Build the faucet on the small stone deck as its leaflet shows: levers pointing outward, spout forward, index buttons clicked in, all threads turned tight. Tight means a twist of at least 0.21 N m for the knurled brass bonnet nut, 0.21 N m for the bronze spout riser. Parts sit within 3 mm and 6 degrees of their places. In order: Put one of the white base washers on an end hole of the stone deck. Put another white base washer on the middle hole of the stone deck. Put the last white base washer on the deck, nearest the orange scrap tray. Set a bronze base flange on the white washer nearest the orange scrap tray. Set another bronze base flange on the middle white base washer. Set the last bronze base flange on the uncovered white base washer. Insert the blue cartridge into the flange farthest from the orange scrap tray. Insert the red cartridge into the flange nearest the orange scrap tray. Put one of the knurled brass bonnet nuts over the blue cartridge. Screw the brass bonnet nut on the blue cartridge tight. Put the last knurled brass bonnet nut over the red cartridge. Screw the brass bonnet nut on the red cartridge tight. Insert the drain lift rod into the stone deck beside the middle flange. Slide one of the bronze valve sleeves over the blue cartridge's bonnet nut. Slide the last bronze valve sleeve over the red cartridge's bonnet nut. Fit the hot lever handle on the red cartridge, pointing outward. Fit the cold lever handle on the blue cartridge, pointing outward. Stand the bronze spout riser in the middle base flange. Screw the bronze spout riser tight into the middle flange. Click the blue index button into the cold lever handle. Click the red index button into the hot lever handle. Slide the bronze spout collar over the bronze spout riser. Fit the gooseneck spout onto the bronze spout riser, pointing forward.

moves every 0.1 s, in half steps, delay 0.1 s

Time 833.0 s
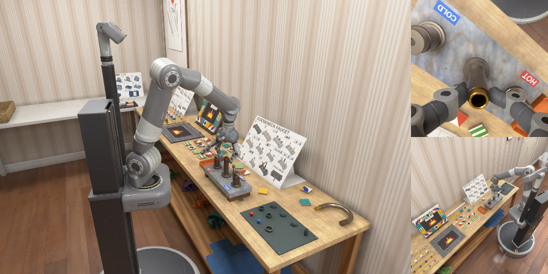C523 R524666572496600503417495556021t500475676i530623659m500520677r470623659e461548515

R500498500500598500500i500492506r500492506
R500498500500600500500i500492506r500492506
R499498501500598500500i500492505r500492505
R499498501500596500500i500492505r500492505
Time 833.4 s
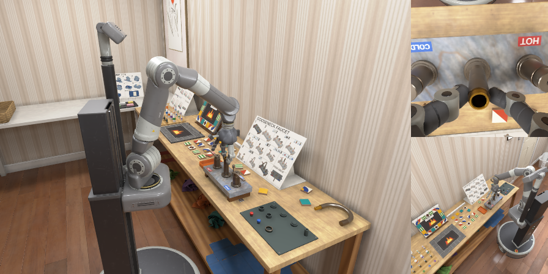C523 R524666572499600504476495597020t500476675i530613666m500520677r470613666e457546519

R499498501500594500500i500492505r500492505
R499498501500592500500i500492505r500492505
R501498501501590499500i500492505r500492504
R501498501501590499500
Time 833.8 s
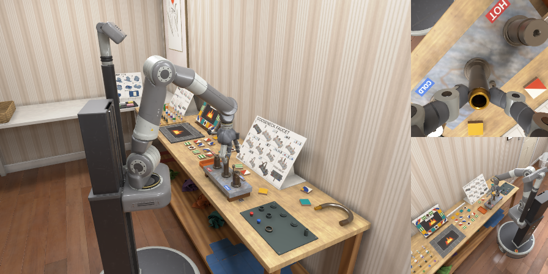C523 R524666572502600504547496588020t500476675i530604672m500520677r470604672e454546521

R501498501500590500500
R501498501500590500500r500496502
R501498501500592500500
R501498501500592500500
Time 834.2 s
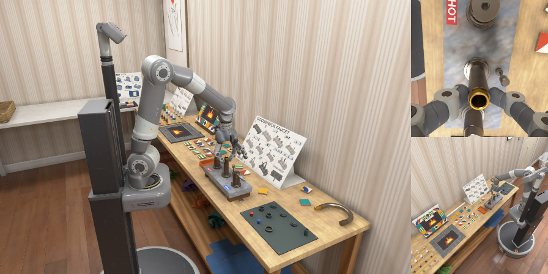C523 R524666572504600502593495537020t500476675i530598675m500520677r470597675e452545522

R501498501500590500500
R501498501500590500500
R501498501500592500500
R501498501500594500500
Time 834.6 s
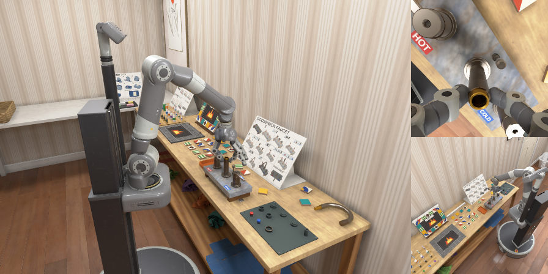C523 R524666572504600499595496468020t500476675i530598676m500520677r470595677e453545524

R501498501499596499500
R503498500499596499500e511502499
R503498500500596500500
R503498500500598500500
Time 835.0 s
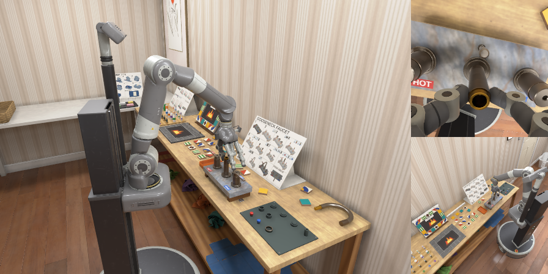C523 R524666572502600496548495413020t500477675i530598676m500520677r470595677e454546525

R501498499500600500500
R501498499500600500500
R501498499500602500500
R501498499500602500500
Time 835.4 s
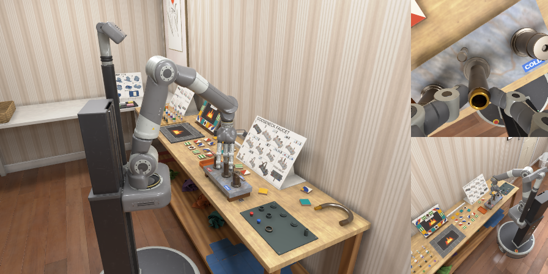C523 R524667572499600496474495403020t500476675i530598676m500520677r470595677e456546526

R501498499500590500500
R501498499500572500500
R501498499500544500500
hold
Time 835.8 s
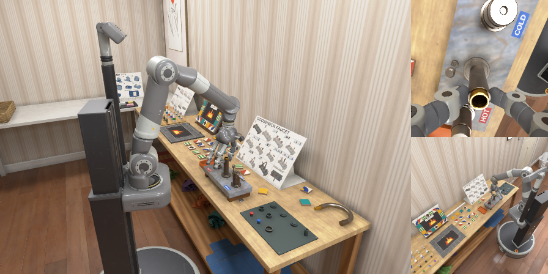C523 R524667572496600498419495442020t500477675i530598676m500520677r470595677e456547527

hold
Rt500524490m500466483
R500498497500494500500t500510497m500485495
R500498497500492500500t500499500m500500501
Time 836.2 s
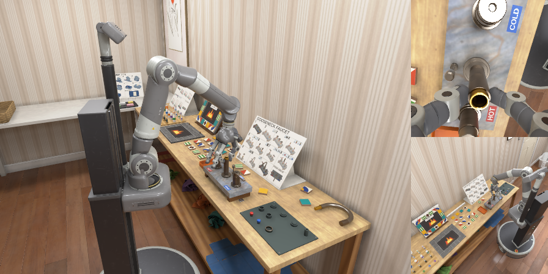C523 R524667572496600498415495447020t500477675i530598676m500520677r470595677e456547527

R500498497499494499500t500498500m500502500
R500498500499490499500t500497499m500503499
R500500500500484500500t500497499m500503499
R500500500500464500500t500495500i500511494m500506500r500512493
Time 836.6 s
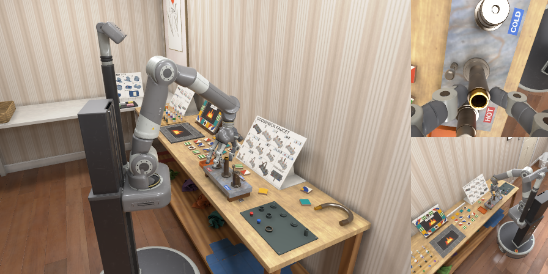C523 R524666572496600497418495443026t500473676i530598676m500523678r470595677e456546527

R500500500500442500500t500496501i500518488r500519490
R500500500500420500500t500498501i500519488r500523485
R500500500500404500500i500515488r500516489
R500500497500398500500i500511492r500510491
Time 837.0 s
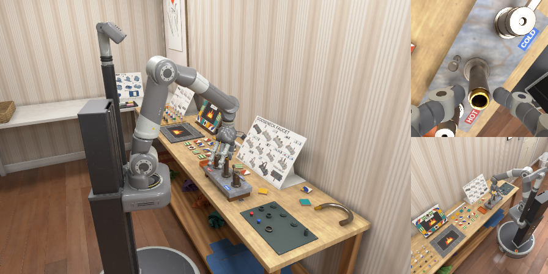C523 R524666572498600496449495414035t500469676i530613666m500528678r470613667e456546527

R499500499500398500500i500507494r500510491
R500500500500400500500
R501498501500400500500r500509492
R500498500500402500500i500501499r500505496
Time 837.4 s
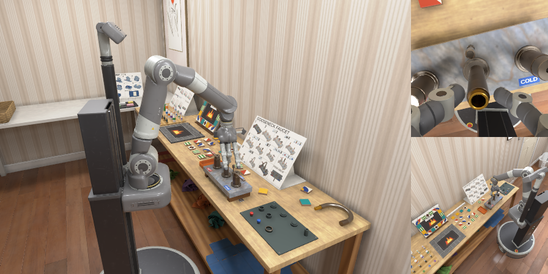C523 R524666572502600495525495403035t500469676i530623658m500528678r470619662e454546526

R500500500500406500500r500505496
R500500500500408500500e499500489
R500500500500406500500r500501499
R501500499500406500500r500501499
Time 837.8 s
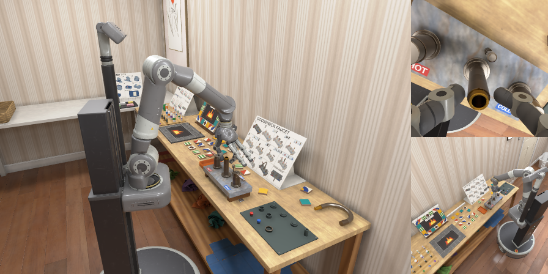C523 R524666572504600497584495446035t500469676i530624657m500528678r470624658e453546524

R500500500500408500500
R500500500499410501500r500502498
R500500500499412501500
R500500500500412500500
